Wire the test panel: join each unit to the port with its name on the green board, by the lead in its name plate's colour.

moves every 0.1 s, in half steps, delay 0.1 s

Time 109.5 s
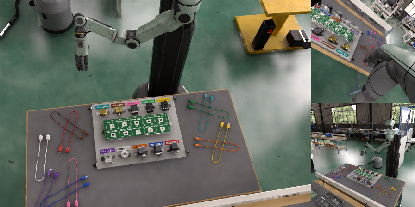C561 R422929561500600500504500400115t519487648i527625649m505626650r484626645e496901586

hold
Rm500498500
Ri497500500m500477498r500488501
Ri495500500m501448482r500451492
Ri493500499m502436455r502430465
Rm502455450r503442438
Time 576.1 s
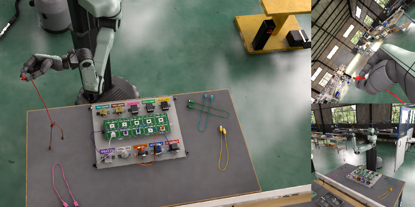C561 R387794441446500416416501554000t522543649i522570650m508554576r486551567e446883489

R505568516
R504624512i503484494
R502554512
R503444516
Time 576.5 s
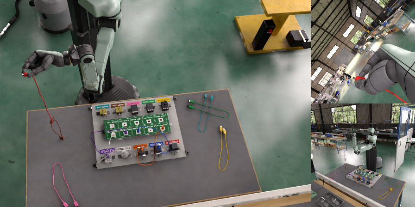C561 R388800445447500415415501553001t522542649i522569650m508554576r486551567e446889490

R505378524i502485495
R505380526
R505440524t501516495
R505500520i503484494
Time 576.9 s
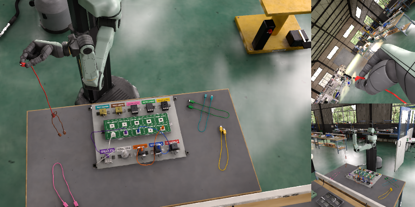C561 R389781449446500416416501554001t522542649i521569650m508554576r486551567e446871487

R504516508
hold
R500500502500500500500t501513496i502487495
Rt500509497i501492497
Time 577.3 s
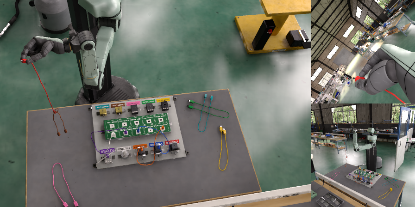C561 R390781452446500416416501554000t522542649i522569650m508554576r486551567e447871487

Rt500508498i501493498
R500500500m500500501r500500501
hold
hold
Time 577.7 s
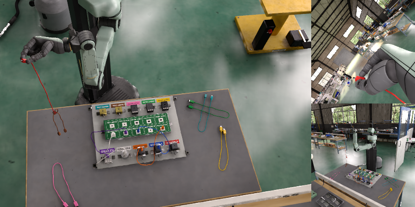C561 R389781452446500416416501554001t521542649i522570650m508554576r486551567e447871487

hold
hold
hold
hold
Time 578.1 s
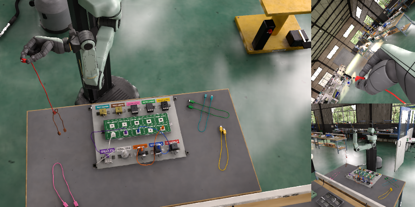C561 R389781452446500416416501554001t521542649i522570650m508554576r486551568e447871487

hold
hold
hold
hold
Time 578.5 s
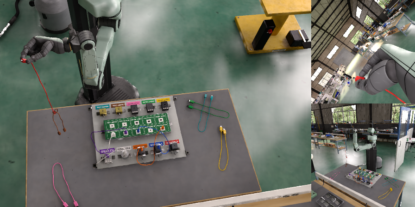C561 R389781452446500416416501554001t521542649i522570650m508554576r486551568e447871487

hold
hold
hold
R500558496
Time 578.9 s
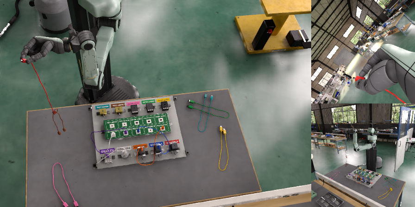C561 R389781452446500416416501554001t521542649i522570650m508554576r486551568e447871487

R502612492
R503618486t501509497i501490497
R503584486t501511497i501489496
R502494492t501512497i501488496m500500499r500500499
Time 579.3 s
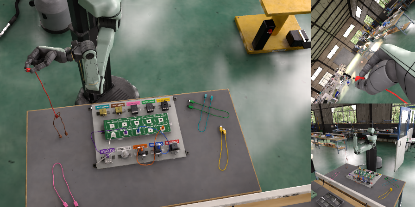C561 R390799450447500415415500553001t521542649i522570650m508554576r486551568e447889490

R502408498t501514496i502486495
R502370500t502515495i503485495
R502378496t502516495
R502470494
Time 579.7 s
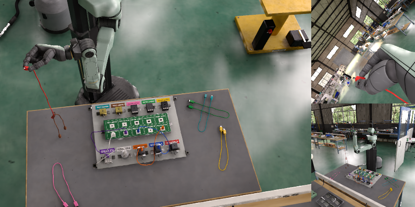C561 R390790449446500416416501554001t521542649i521570650m508554576r486551567e448876488

R502576494i502484494
R500628490
R500574490
R500464494
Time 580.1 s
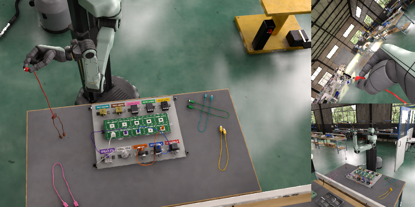C561 R390795447447500415415500553000t521542649i522570650m508554576r486551567e448884489

R502386498
R504382500
R504448494
R502512488
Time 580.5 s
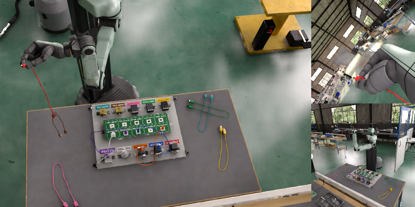C561 R391779446446500416416501554000t521542649i521570650m508554576r486551567e448869487

R500524488
hold
Rt501511497i502489497
R502498506t501507498i501493498
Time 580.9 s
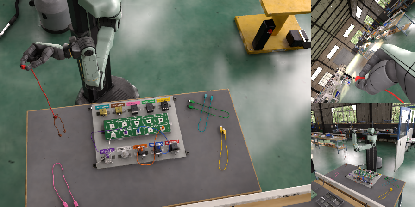C561 R391781444446500416416500554000t521542649i521570650m508554576r486551567e449870487

hold
Rm500500501r500500501
R500500496
R500500498
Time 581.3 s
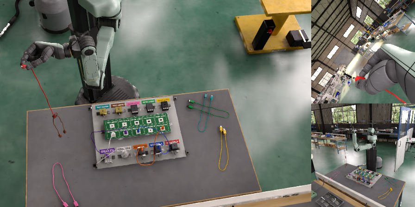C561 R391781444446500416416501554001t521542649i521570650m508554576r486551567e449870487

hold
hold
hold
R500510500
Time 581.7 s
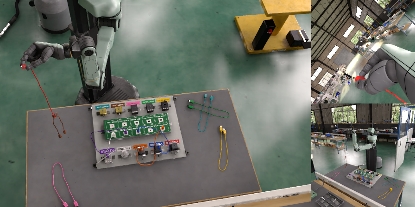C561 R391781444446500416416501554001t521542649i521570650m508554576r486551568e449870487

R500524502
R498542504
R496558504t501508498i501491497
R494568506t501507498i501492498
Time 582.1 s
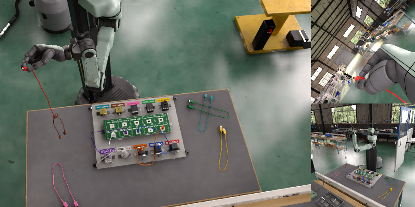C561 R391785444446500416416501554001t521542649i521570650m508554576r486551568e449876487

R492570510t501509497i502491497
R489570516t501511497i502489497
R487568520t501512497i502488496r500500499
R483566521t502514496i502486495m500501499
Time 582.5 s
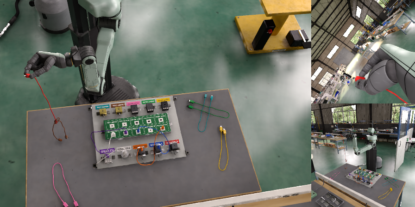C561 R389802447447500415415500553001t521542649i522570650m508554576r486551568e447891490

R479564523t501515495i502485494
R477560527t501514495i502487495
R473558533t501512496i502488496
R473556535t501507498i501493498
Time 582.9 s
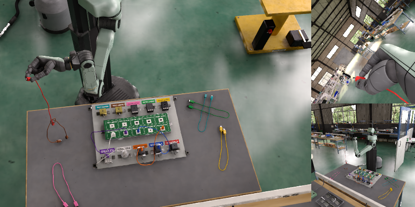C561 R385816452447500416416500553001t521542649i521570650m508555576r486551567e443906496

R471554537
R468552539m500499501r500500501
R468550539
R469548537
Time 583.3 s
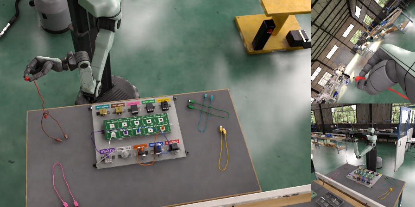C561 R378829460447500415415500553001t521542649i521570650m508554576r486551567e437918504

R473544535
R481534527
R487522518
R494510508
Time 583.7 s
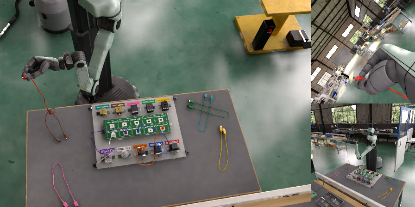C561 R372838468447500415415501553001t521542649i521570650m508554576r486551568e433928512

hold
hold
hold
hold
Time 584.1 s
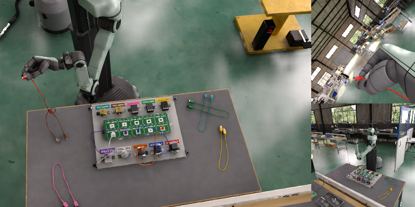C561 R371840469446500416416501554001t521542649i521570650m508554576r486551568e432929513

hold
R500498502
hold
hold
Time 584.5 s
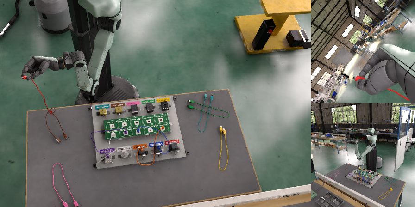C561 R371840469446500416416501554001t521542649i521570650m508554576r486551568e432929513

hold
R506506500
R516514499
R528524497
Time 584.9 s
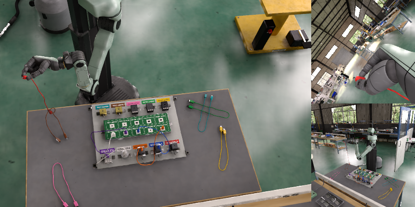C561 R371840469446500416416501554001t521542649i521570650m508554576r486551568e433929513

R536532497
R542538496
R544540496
R546538496
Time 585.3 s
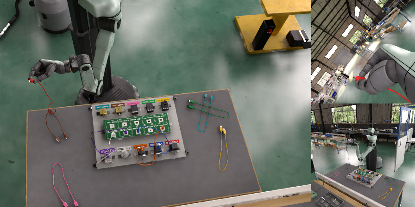C561 R379847468446500416416501554001t521542649i521570650m508554576r486551568e440935516

R548534494
R550532494
R552528494
R556522494
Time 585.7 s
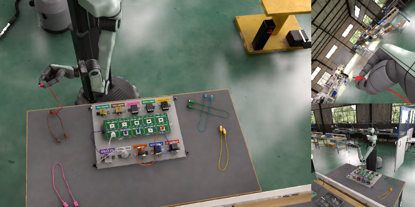C561 R390855467446500416416500554001t521542649i521570650m508554576r486551568e450942521

R556518494
R556516494t501508498i501491498
R558514492t501510497i502490497
R556512492t501508498i501491497
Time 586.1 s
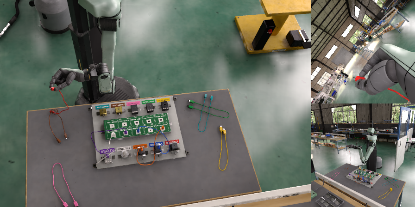C561 R402860466446500416416501554001t521542649i521570650m508554576r486551568e459945525

R552510494i501492497
R538506495
R524504497i501493498
R512502498
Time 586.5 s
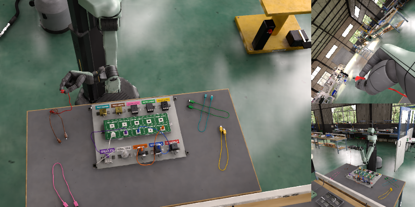C561 R414862465446500416416500554001t521541649i521570650m508554576r486551568e467946526

hold
hold
hold
hold
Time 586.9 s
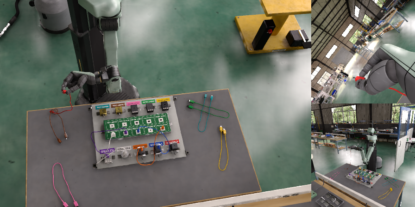C561 R415862464446500416416501554001t521542649i521570650m508554576r486551568e468947526

hold
hold
hold
hold
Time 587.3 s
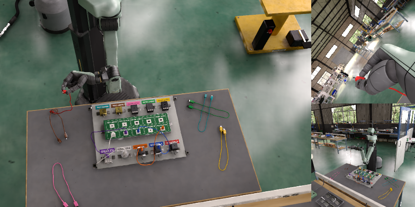C561 R415862464446500416416501554001t521542649i521570650m508554576r486551568e468947526

hold
R500510498502496500500
R500524492504492500500
R503542486508488500500
